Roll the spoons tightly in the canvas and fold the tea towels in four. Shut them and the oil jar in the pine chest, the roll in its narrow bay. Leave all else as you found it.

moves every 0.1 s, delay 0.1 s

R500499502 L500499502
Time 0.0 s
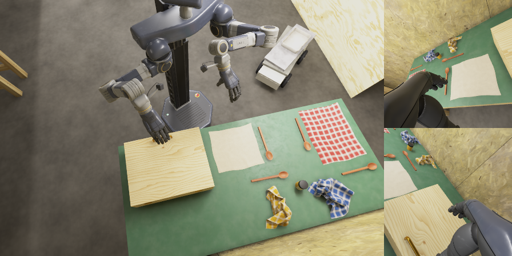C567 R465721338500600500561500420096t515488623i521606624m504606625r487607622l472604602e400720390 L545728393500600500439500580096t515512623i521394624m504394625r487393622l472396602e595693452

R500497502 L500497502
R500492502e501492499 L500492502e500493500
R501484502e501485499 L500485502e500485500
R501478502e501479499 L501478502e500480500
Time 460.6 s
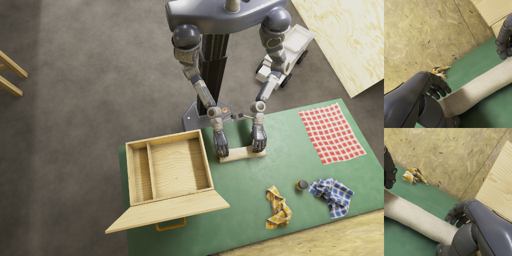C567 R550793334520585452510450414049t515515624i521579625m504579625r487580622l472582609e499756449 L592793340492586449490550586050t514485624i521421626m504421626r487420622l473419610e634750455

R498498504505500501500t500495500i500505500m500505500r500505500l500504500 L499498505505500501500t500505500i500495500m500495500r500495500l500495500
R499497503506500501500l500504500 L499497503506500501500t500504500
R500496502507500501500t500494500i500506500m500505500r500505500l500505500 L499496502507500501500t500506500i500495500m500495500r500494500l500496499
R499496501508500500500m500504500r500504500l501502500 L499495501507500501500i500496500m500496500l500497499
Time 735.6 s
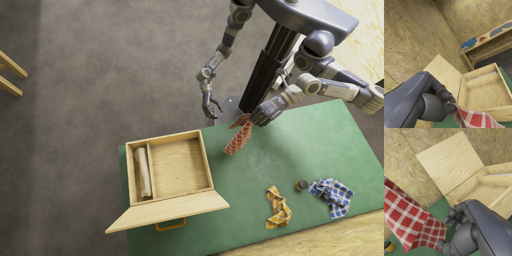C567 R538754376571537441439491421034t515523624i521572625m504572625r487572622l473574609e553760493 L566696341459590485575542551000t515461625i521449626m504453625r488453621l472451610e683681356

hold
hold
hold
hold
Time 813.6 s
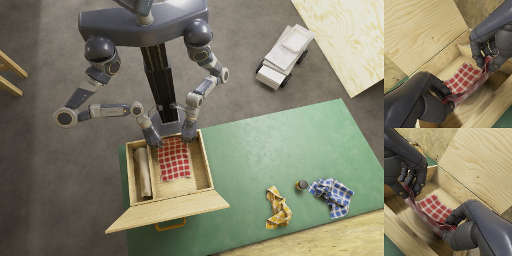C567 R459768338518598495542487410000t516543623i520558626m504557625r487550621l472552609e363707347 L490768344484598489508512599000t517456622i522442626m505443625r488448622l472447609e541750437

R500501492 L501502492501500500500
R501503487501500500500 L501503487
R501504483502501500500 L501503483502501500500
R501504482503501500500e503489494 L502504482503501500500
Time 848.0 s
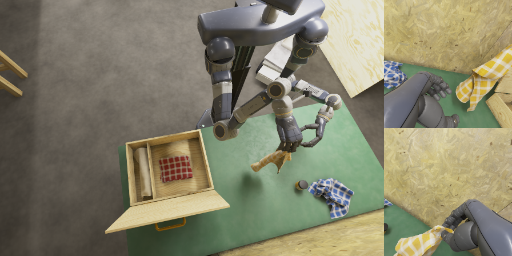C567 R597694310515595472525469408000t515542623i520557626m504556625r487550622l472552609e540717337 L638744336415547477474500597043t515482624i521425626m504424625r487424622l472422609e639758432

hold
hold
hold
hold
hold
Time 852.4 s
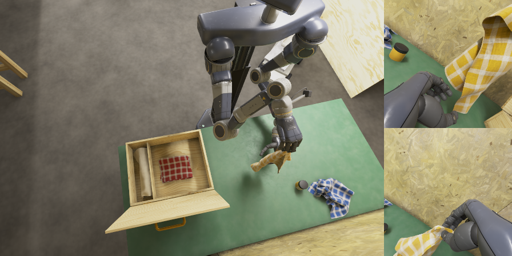C567 R597694310515595472525469408000t515542623i520557626m504556625r487550622l472552609e540717337 L601778319417520449448500585030t515475624i521431625m504431625r488430622l472428609e602752438

L490503493500502501500t500501500i500499500m501500500r500502500l500501500
L491503495499502501500t500497500i500501500m500501500r500501500
L491503497499502501500t500502500i500499500m500499500r500501500l500502500
L490502497500502501500t500496500i500503500m500501500l500501500
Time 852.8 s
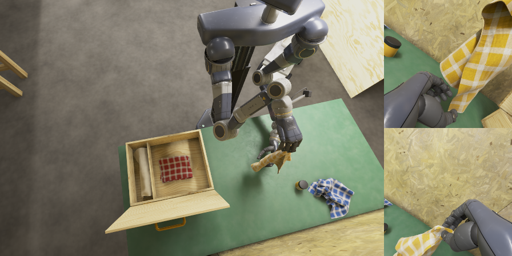C567 R597694310515595472525469408000t515542623i520557626m504556625r487550622l472552609e540717337 L596780316414518452451500587025t515472624i521432625m504432625r488432622l472429609e606753435

L490501497500502501500t500501500i500501500r500501500l500501500
L490501497500502500500t500495500i500502500r500501500
L491501498499502500500t500502500i500500501
L495500499i500500501
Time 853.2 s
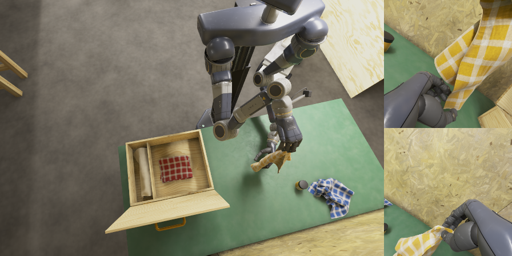C567 R597694310515595472525469408000t515542623i520557626m504556625r487550622l472552609e540717337 L592781314413517454454500589022t515470624i521434625m504433625r488433622l472431609e607754433

Li500499500
Li500500499
hold
Lt500497500i500505500m500504500r500504500l500505500
Li500504500r500505500
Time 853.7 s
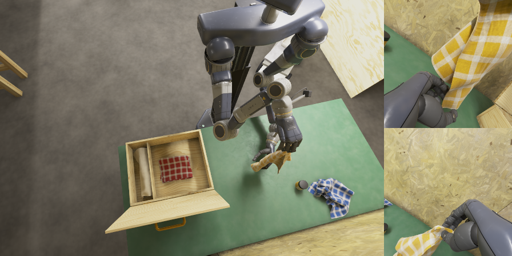C567 R597694310515595472525469408000t515542623i520557626m504556625r487550622l472552609e540717337 L591781314412517455454500589025t515473624i521434625m504433625r488433622l472431609e607754433

Li500504500m500505500r500505500l500506500
Lt500497500i500505500m500505500r500505500l500506500
Lm500505500r500505500l500506500
Lt500497500i500505500m500505500r500505500l501506500
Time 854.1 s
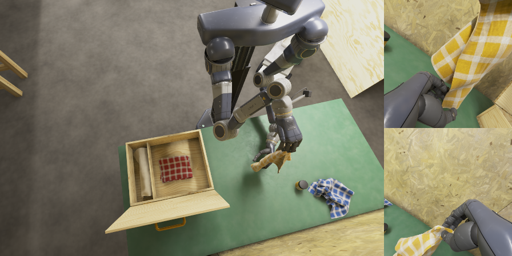C567 R597694310515595472525469408000t515542623i520557626m504556625r487550622l472552609e540717337 L591781314412517455454500589016t515470624i521439625m504439625r488439622l472437609e607754433

Lt500497501i500505500m500505500r500505500l501506500
Lt500497500i500505500m500505500r500505500l500506500
Lt500496500i500505500m500505500r500505500
Lt500495500i500505500m500505500r500504500
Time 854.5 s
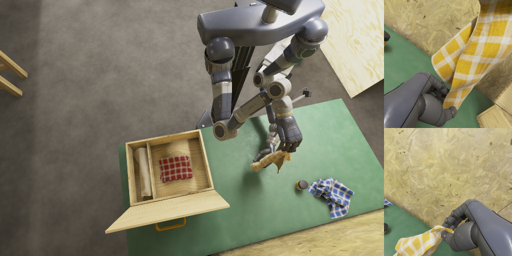C567 R597694310515595472525469408000t515542623i520557626m504556625r487550622l472552609e540717337 L591781314412517455454500589007t515466624i521445626m504445625r488445622l472445610e607754433

hold
Lt500495500i500506498m500505500r500505500l501504500
Lt500494500m500505500
Lt500493499
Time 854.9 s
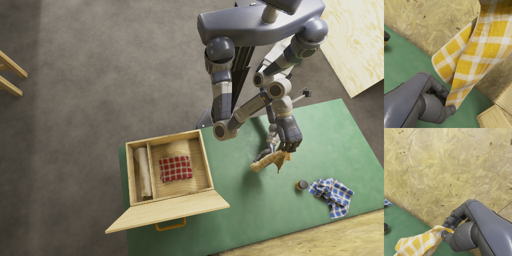C567 R597694310515595472525469408000t515542623i520557626m504556625r487550622l472552609e540717337 L591781314412517455454500589000t515464625i521449626m504449626r487451622l472449610e607754433

Lt500489496i499506498m500504497
Lt501480493i498511496m500506496
Lt502474489i498515494m501508495
hold
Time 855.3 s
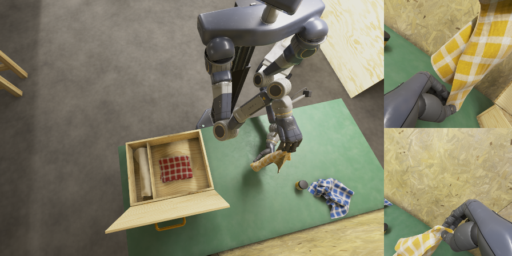C567 R597694310515595472525469408000t515542623i520557626m504556625r487550622l472552609e540717337 L591781314412517455454500589000t515463625i521450625m504451626r488453622l473451609e607754433

hold
hold
hold
Le507503501
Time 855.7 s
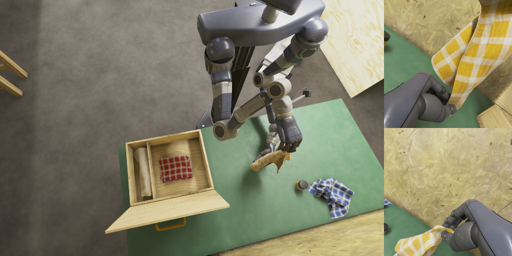C567 R597694310515595472525469408000t515542623i520557626m504556625r487550622l472552609e540717337 L591781314412517455454500589000t516463625i521451625m504451626r488453622l473451609e607754433

Le515505503
Le519505504
R497501502 L503495502500501499500
R492504503501500499500 L507490501499501498500
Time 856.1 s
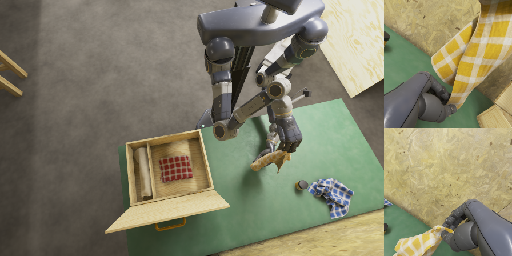C567 R597694310515595472525469408000t515542623i520557626m504556625r487550622l472552609e540717337 L591781313412517455454500589000t516463625i521451625m504451626r488453622l473451609e612755434

R485507504501500497500 L513482501498502497500
R480510505501499497500 L519476501497503495500
R478511506502499497500 L521473501497503494500
R479511506502499497500 L521473501497503494500e544505501
